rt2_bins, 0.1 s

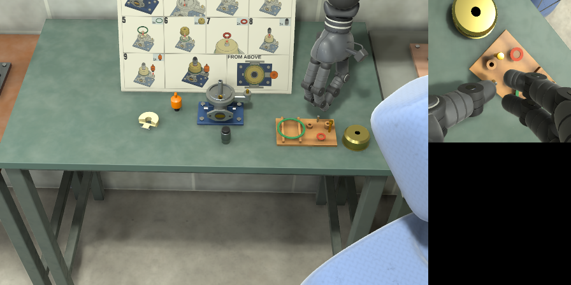R 664 -145 85, -23 14 -96, -36 91 22, 6, tips 0 -15 176, 15 14 178, -15 14 178. Base. Camera -232 378 1070, 64 -18 -75, -28 -96 -1

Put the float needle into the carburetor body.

0 128 128 124 128 128 128 244 128 128 128 128 128 128 128 128 128 128 128 128
